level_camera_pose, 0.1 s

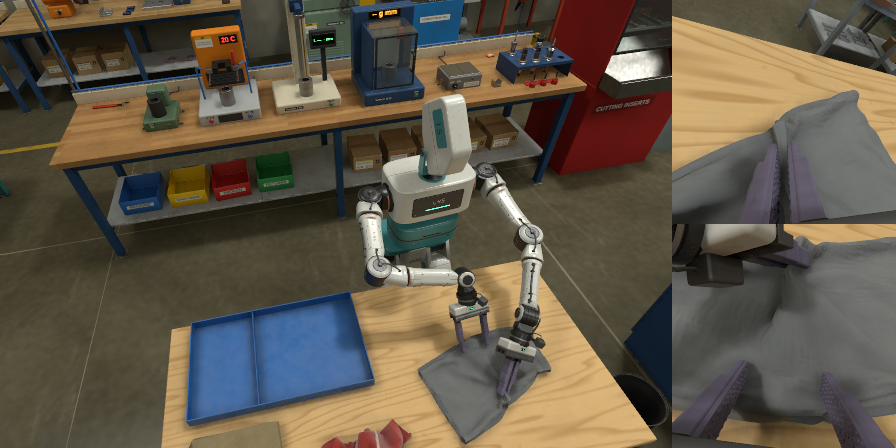R 434 1359 733, 17 82 -55, -96 0 -29, 80. L 487 1359 567, -35 62 -70, -84 -54 -6, 9. Base. Camera 1386, -3 70 71, 100 4 0
R608840433517582445404500471080 L622840392465562430416446494009 B500500500

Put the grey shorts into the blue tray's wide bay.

R609841433 L622840392465562430416446494006
